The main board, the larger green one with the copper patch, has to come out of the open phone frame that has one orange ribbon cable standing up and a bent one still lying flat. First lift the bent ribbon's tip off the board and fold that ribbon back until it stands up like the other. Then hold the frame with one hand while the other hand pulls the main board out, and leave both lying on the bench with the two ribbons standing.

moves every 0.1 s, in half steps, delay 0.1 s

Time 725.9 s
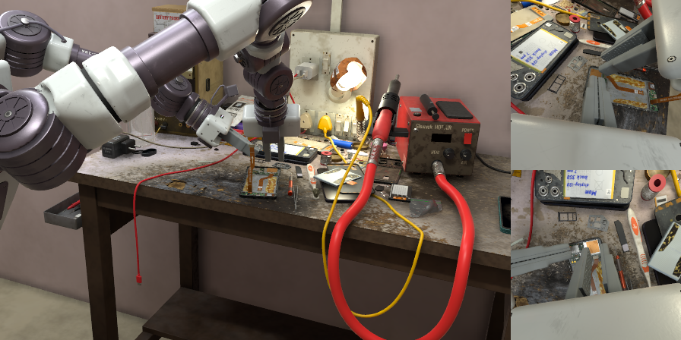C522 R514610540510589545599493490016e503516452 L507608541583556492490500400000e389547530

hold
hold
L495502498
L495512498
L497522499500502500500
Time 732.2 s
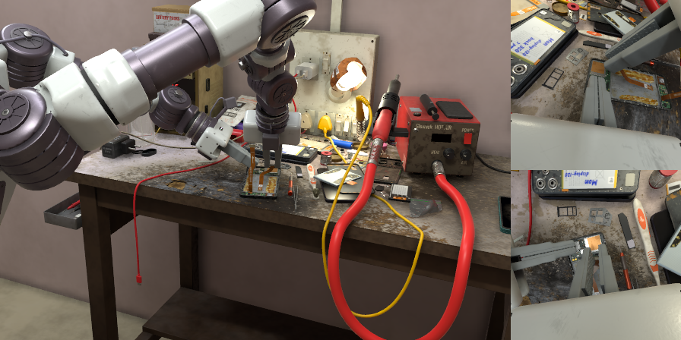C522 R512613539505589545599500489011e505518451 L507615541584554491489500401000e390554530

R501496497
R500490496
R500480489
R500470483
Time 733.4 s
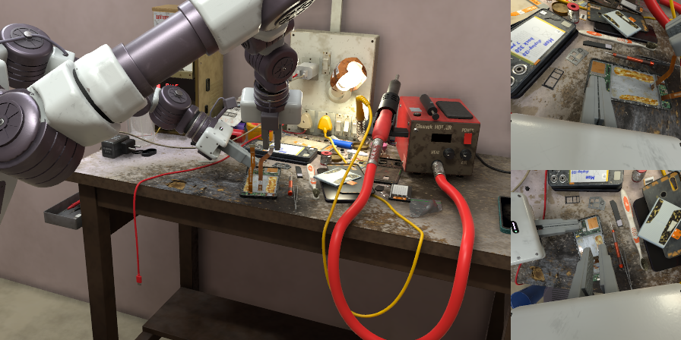C522 R511598524505589546599500489011e506510433 L507615541584554491489500401000e390554530

R494498455
R495504463e510510469
R496506472e509510478
R497506480
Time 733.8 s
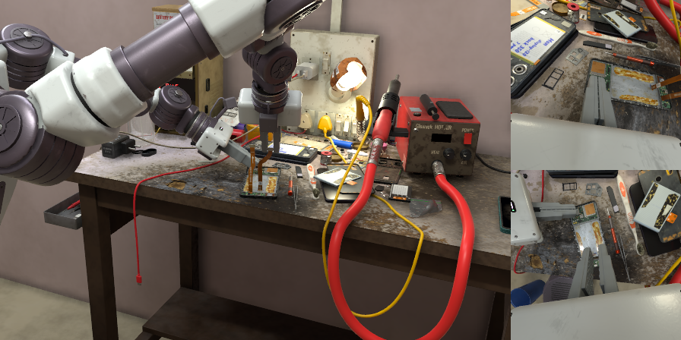C522 R510597516505589545599500489011e507511426 L507615541584554491489501401000e390554530

R498506488
hold
R499506496
hold
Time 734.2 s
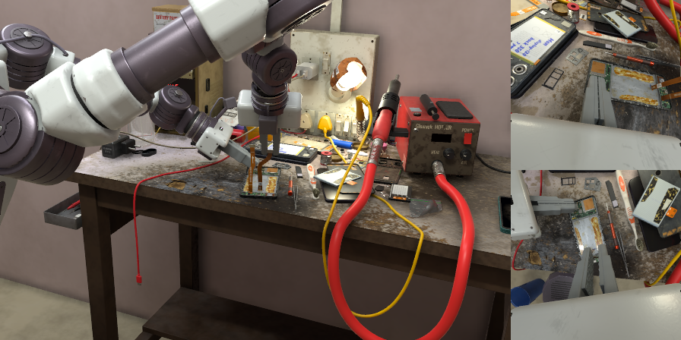C522 R510598515505589545599500489011e507511425 L507615541584554491489500401000e390554530

hold
R500500500500500500500
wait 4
R499500503500500500511
hold
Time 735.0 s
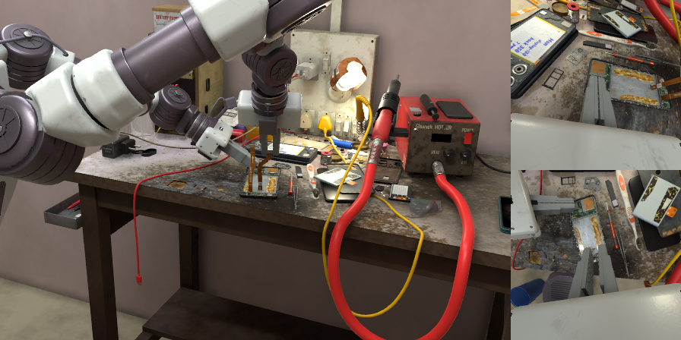C522 R510598515505589545599500489011e508511424 L507615541584554491489500401000e390554530

hold
R500500500
R501500508498500501500
R503498525
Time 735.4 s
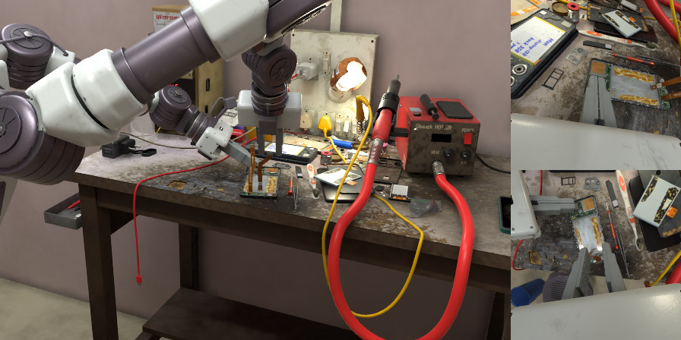C522 R510598515505589545599500489022e507511425 L507615541584554491489500401000e390554530

R507502540492500501500
R514514548481500501500
R518526547471500502500e470500614
R518534542467498504500e474520619
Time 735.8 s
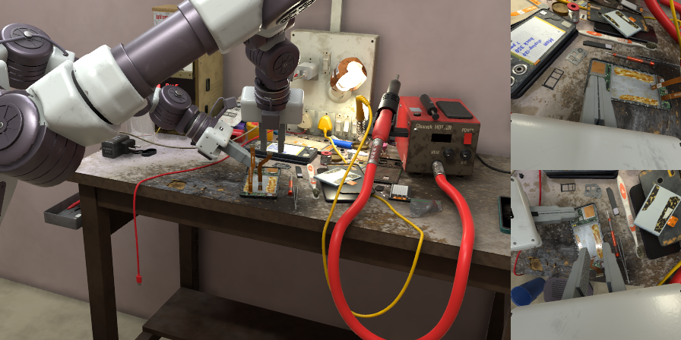C522 R512599523504593537599500489022e503509441 L507615541584554491489500401000e390554530

R517548534469498503490e480538610
R514562527475500503500e483546596
R508568516484500502500e490546570
R505560507
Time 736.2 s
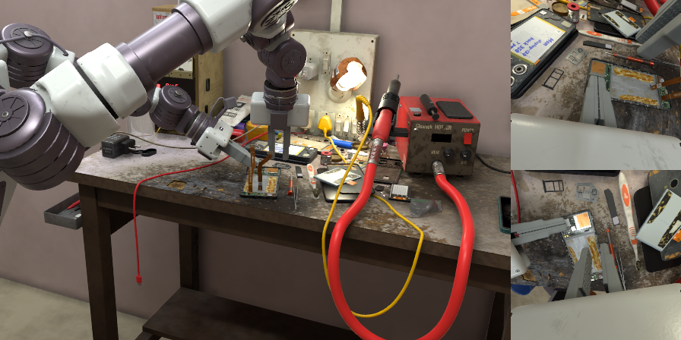C522 R515609529502598518599500490012e500517460 L507615541584554491489500401000e390554530

R501546502
R499534498
R498520501499500498488 L497518497
R500512500 L497506499
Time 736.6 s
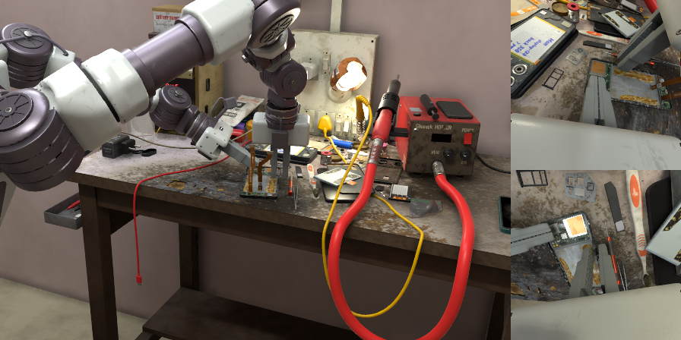C522 R515618530501599517600500490012e501521462 L507615541584554491489500401000e390553530

L499494496500500506500
R500504500 L500484494501500508500
R497506499 L505480490502500512510
R497512499 L506486487501498515513
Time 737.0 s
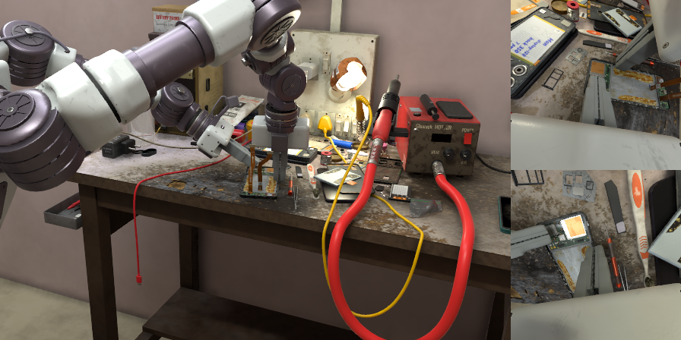C522 R516619530502599516599500490002e500521462 L508614541582557491489500401000e390551529

R497516499 L508494486499498515500
R497522499 L507498489500498513500
R497524499 L502500495501498508500
hold
